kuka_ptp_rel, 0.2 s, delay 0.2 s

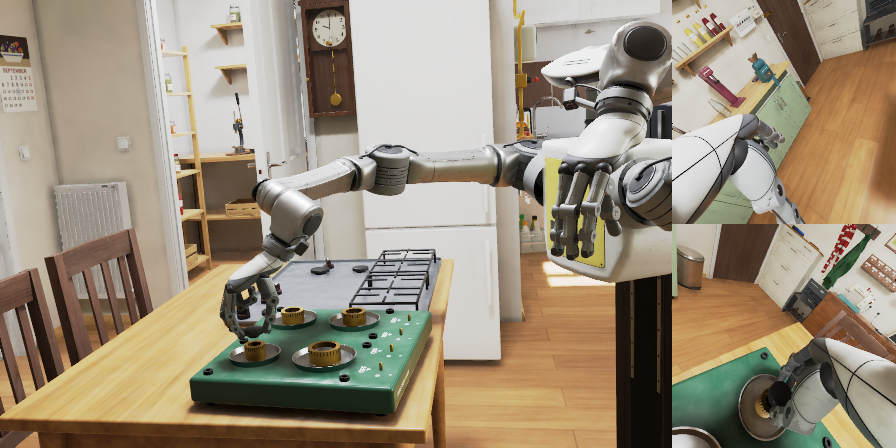R joints 97 17 -88 36 -102 61 -128, 833 32 120, -1 0 -100, 99 -12 -1, 31, tips 15 26 134, 26 74 135, 7 74 135, -11 46 60. L joints 40 130 -32 121 95 -61 58, 472 571 351, 0 -1 -100, -85 -53 0, 104, tips 9 10 133, 25 -112 135, 6 -113 135, -11 -113 131. Torso joints 588. Base. Camera 959 1299 539, -23 -96 -18, -97 25 -8

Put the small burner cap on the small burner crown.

R: PTP_REL {A1 -0.02, A2 -0.02, A3 0.01, A4 -0.06, A5 0.01, A6 -0.02, A7 -0.05}
R: GRIP(16.9)
L: PTP_REL {A1 -0.04, A2 -0.05, A3 0.07, A4 -0.02, A5 -0.03, A6 -0.05, A7 0.02}
